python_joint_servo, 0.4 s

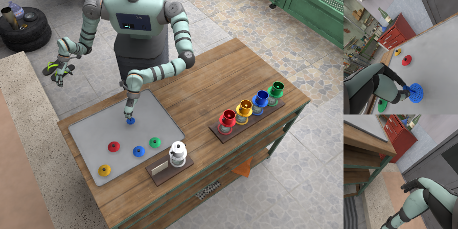R joints 14 22 21 137 64 -132 66, 425 -368 794, 0 0 -100, 94 -33 0, 81, tips 13 -10 103, 18 89 104, 3 90 105. L joints 85 38 -60 81 72 -84 78, 667 64 841, 1 0 -100, -99 14 -1, 2, tips 13 -27 104, 14 -47 105, 6 -37 55. Torso joints 148. Base. Camera 1401 357 1961, -57 -6 -82, -12 99 0
right.servo_j([0.245, 0.380, 0.370, 2.385, 1.116, -2.297, 1.146])
right.gripper.move(0.081)
right.move_thumb(0.013, -0.010, 0.103)
right.move_index(0.018, 0.089, 0.104)
right.move_middle(0.003, 0.090, 0.105)
left.servo_j([1.477, 0.665, -1.043, 1.420, 1.250, -1.469, 1.365])
left.gripper.move(0.002)
left.move_thumb(0.013, -0.027, 0.104)
left.move_index(0.014, -0.047, 0.105)
left.move_middle(0.006, -0.037, 0.055)
torso.move(0.148)
base.move(0.000, 0.000, 0.000)

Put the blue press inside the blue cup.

left.servo_j([1.402, 0.982, -0.975, 1.694, 1.369, -1.618, 1.554])
left.gripper.move(0.000)
left.move_thumb(0.014, -0.038, 0.101)
left.move_index(0.016, -0.037, 0.101)
left.move_middle(0.006, -0.037, 0.054)
